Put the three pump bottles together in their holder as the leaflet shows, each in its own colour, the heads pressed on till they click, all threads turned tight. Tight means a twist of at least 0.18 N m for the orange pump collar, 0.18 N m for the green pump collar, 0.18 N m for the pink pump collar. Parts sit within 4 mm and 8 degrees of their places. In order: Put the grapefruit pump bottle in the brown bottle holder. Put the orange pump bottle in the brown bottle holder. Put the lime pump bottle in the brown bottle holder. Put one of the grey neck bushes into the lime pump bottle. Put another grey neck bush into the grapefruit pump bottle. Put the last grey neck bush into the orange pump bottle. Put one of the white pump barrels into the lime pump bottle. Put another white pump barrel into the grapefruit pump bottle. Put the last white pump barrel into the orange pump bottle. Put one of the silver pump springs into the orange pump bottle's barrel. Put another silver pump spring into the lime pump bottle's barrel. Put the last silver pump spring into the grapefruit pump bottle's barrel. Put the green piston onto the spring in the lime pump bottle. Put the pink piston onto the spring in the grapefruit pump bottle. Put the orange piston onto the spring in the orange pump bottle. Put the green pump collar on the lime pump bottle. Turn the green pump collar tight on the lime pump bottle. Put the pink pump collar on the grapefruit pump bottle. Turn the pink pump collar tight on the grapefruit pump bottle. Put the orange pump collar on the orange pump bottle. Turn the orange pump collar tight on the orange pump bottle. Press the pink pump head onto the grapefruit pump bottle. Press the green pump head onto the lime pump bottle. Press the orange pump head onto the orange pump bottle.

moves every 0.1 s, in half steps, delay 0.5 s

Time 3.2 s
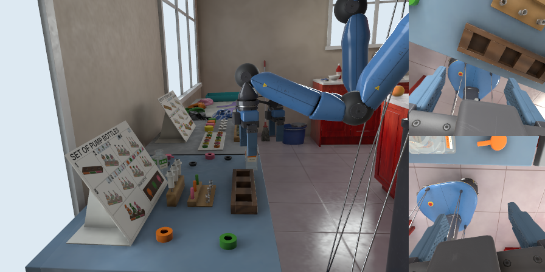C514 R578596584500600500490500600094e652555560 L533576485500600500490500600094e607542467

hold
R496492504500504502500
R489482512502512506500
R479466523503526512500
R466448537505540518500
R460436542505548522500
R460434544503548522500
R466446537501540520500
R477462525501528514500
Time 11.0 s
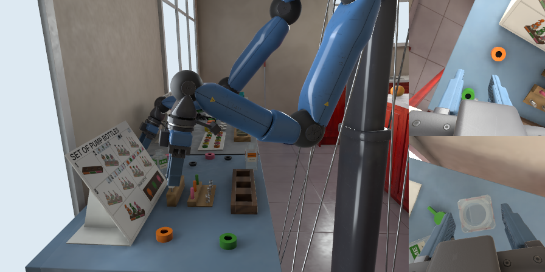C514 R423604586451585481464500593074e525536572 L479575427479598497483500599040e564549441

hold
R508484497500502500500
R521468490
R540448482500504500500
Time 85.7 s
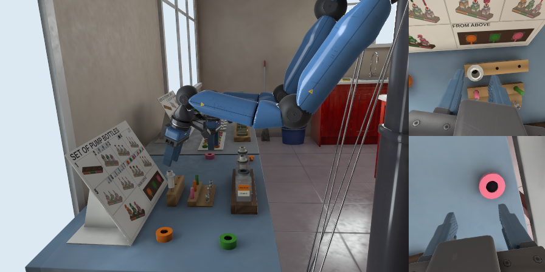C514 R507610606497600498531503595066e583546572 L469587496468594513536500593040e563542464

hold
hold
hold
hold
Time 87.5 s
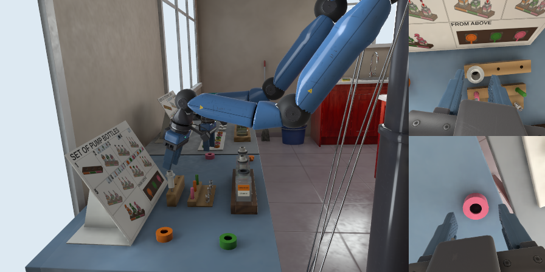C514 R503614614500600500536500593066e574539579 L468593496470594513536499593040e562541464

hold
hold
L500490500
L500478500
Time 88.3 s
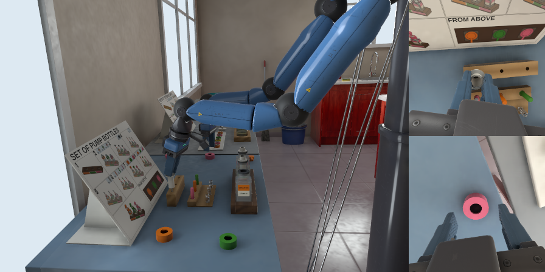C514 R503614614500600500536500593066e574539579 L468597496471595512536499593019e561541464

L534442494
L559448490
L585452484
L604456481500500500500
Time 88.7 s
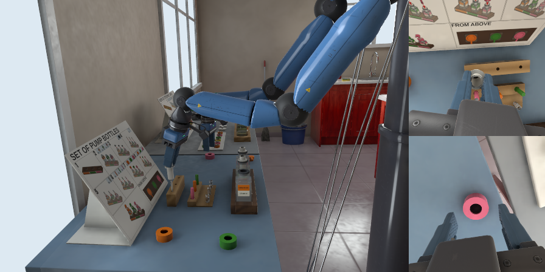C514 R503614614500600500536500593066e574539579 L468587496470595513536499593019e561541464

L610460482500500502500
L612460481
L610462480501500504500
L608464480503500508500
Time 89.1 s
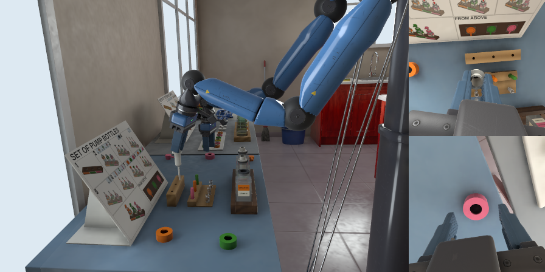C514 R503614614500600500536500593066e574539579 L478575494470595513536499593019e566543463

L608468480504500512500
L602476479506500511500
L579500485503500506500
L551532491497500496500
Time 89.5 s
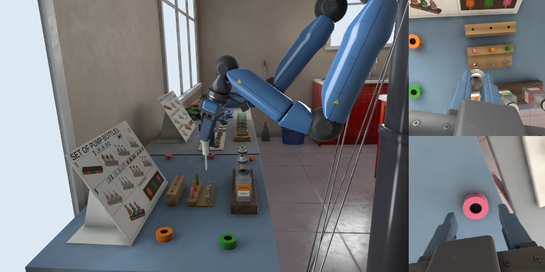C514 R503614614500600500536500593066e574539579 L505564489467594513536500593019e587552457

L522566498494500489500
L501586504496500487500
L497574505496500490500
L500548502
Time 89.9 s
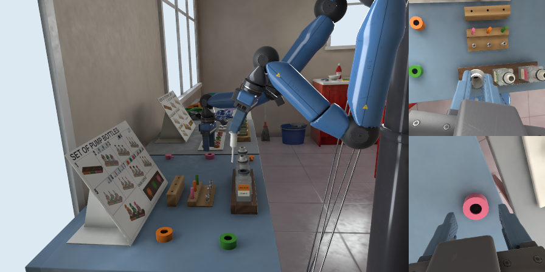C514 R503614614500600500536500593066e574539579 L526560485460590516536499593019e607555449

L504522499
hold
hold
hold
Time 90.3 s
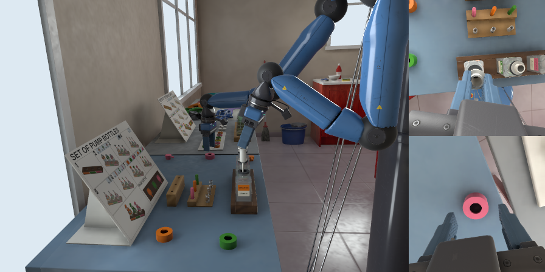C514 R503614614500600500536500593066e574539579 L529574485467594513536500593019e612555447

L498502500
L498504500
L498506500
L500508500
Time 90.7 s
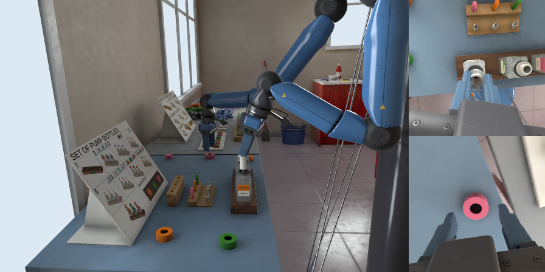C514 R503614614500600500536500593066e574539579 L529579485468594512536500593019e614555446

L502510500
L502510500
L500510500
L500510500
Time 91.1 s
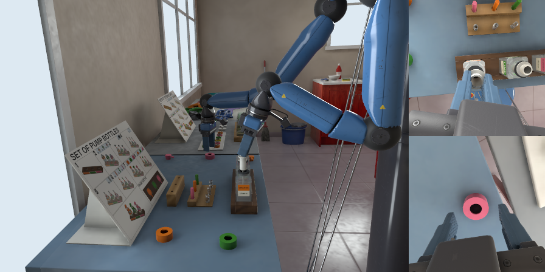C514 R503614614500600500536500593066e574539579 L529580485468594512536500593019e614555446

L500510500
L500512500
L502510500
L502510500
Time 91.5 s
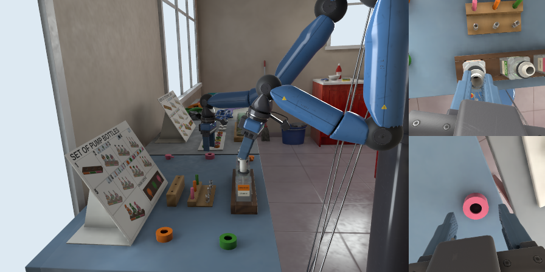C514 R503614614500600500536500593066e574539579 L529582485468594512536500593019e615555446

L500510500
L500510500
L500510500
L500510500
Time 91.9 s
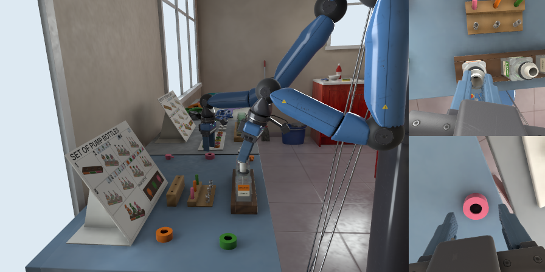C514 R503614614500600500536500593066e574539579 L529584485468594512536500593019e616555445

L500510500
L500510500
L500510500
L500510500
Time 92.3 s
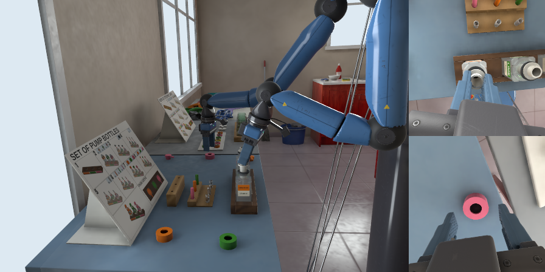C514 R503614614500600500536500593066e574539579 L529587485468594512536500593019e617555445

L502510500
L502510500
L500508500500500500512
L500504500
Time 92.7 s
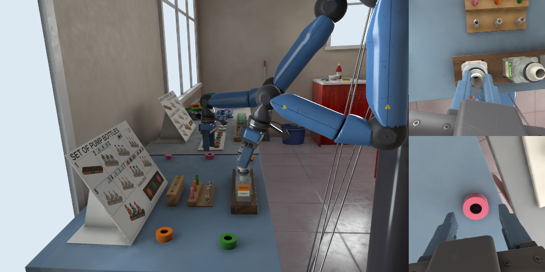C514 R503614614500600500536500593066e574539579 L529589485468594512536500593019e617555445

hold
hold
hold
hold
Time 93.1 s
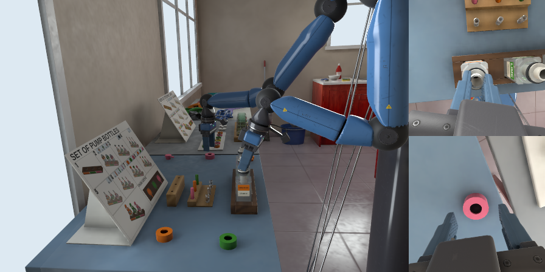C514 R503614614500600500536500593066e574539579 L529592485468594512536500593019e618555444

hold
hold
L494486501500504498500
L486474502497508496500
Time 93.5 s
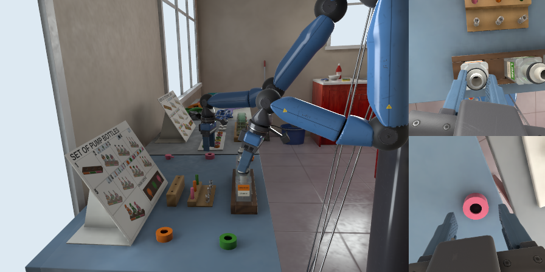C514 R503614614500600500536500593066e574539579 L529592485468594512536500593031e618555444

L465476508495518495500
L441490514493528493500
L426528518490536489500
L420562519490540488500
L422578519494540489500
L430580516494538491500
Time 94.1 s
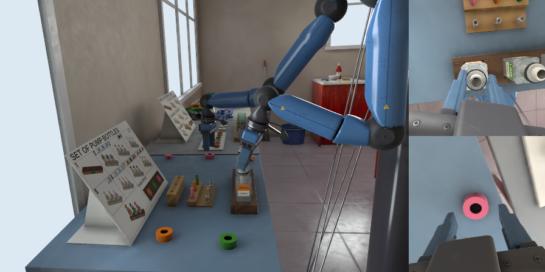C514 R503614614500600500536500593066e574539579 L527589486469594513539500592031e615555446

L447562513497528492500
L467538508499518496500
L486518502
L498504500
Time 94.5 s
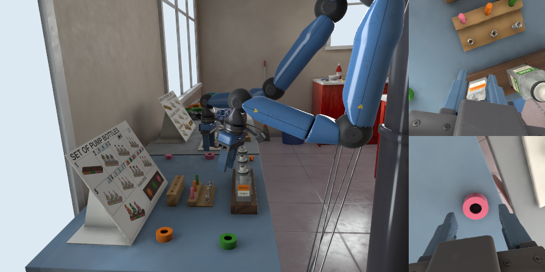C514 R503614614500600500536500593066e574539579 L512594490480597513562502579031e597554453

hold
hold
L500510500
L498520500
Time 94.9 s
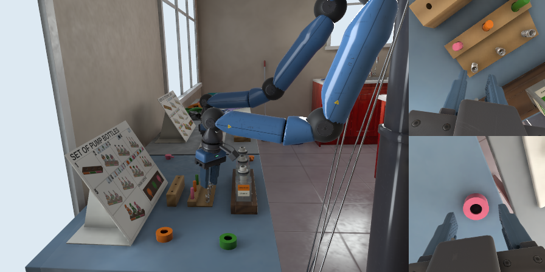C514 R503614614500600500536500593066e574539579 L500609492490599514578499563031e581551458

L498532500
L498540500498500500469
L500534500
L500522500
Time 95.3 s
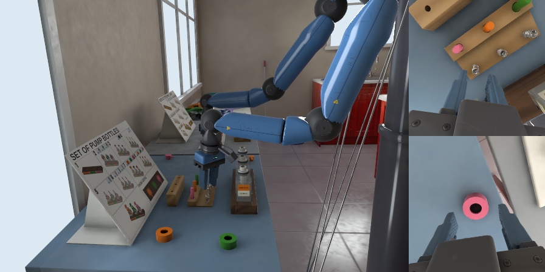C514 R503614614500600500536500593066e574539579 L500609492489598514578500563031e582551458

L500512500
hold
hold
hold
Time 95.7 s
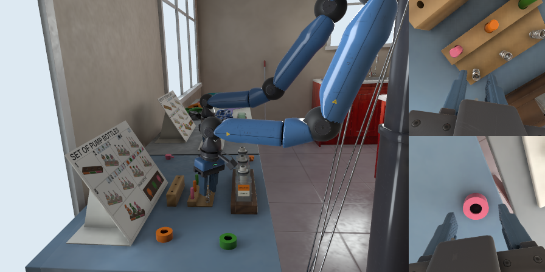C514 R503614614500600500536500593066e574539579 L499617493490599513578500563031e580550459

hold
hold
L500496500
L502484500
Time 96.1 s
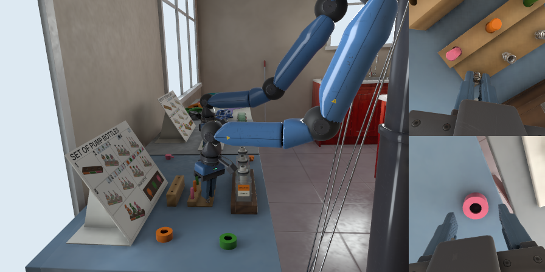C514 R503614614500600500536500593066e574539579 L499618493489598513578500563013e580550459

L504462497
L510446496500496500500
L525432494500488500500
L541424491500480498500
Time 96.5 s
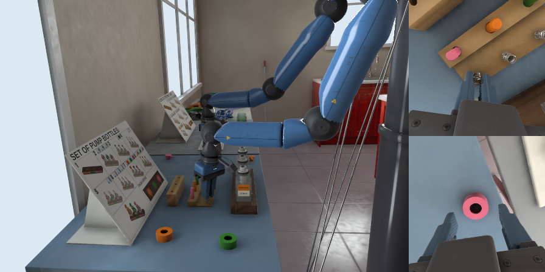C514 R503614614500600500536500593066e574539579 L499618493489599513578500563013e580550459

L557416487500472498500
L564412485500468498500
L570416484500466500500
L570426482500464500500
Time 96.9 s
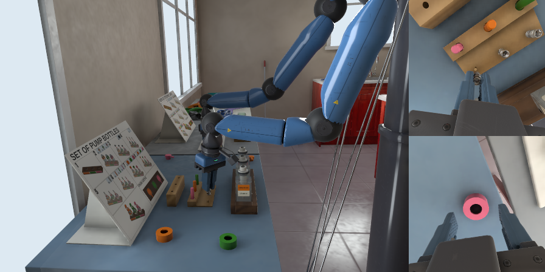C514 R503614614500600500536500593066e574539579 L502607492488598513575500566013e584552458

L566450485500466498500
L559478486500470498500
L543502489500480500500
L525512494500488500500
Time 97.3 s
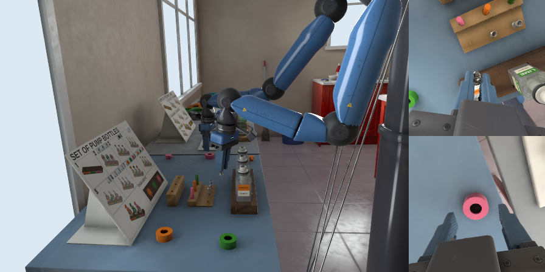C514 R503614614500600500536500593066e574539579 L513590489486598510561500580013e592554455

L510510498
hold
L500500500
hold
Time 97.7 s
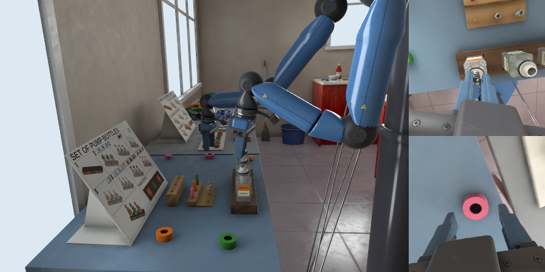C514 R503614614500600500536500593066e574539579 L528582486484598507539500592013e604555451

hold
L500500500
L500504500
L500506500
